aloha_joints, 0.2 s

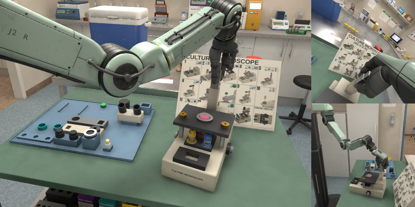R joints 56 53 61 18 -81 -26, 578 -596 261, 1 1 -100, 89 -46 1, 18, tips 19 36 149, 31 74 151, 8 75 150, -14 52 67. Torso joints 743. Camera -233 -367 561, 89 -2 -45, -1 -100 3
[0.978, 0.924, 1.072, 0.312, -1.418, -0.455, 0.16, 0.019, 0.036, 0.149, 0.031, 0.074, 0.151, 0.008, 0.075, 0.150, -0.014, 0.052, 0.067, 0.743]

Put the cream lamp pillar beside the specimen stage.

[0.978, 0.923, 1.072, 0.311, -1.419, -0.455, 0.16, 0.019, 0.037, 0.149, 0.031, 0.074, 0.150, 0.008, 0.075, 0.150, -0.013, 0.052, 0.067, 0.743]
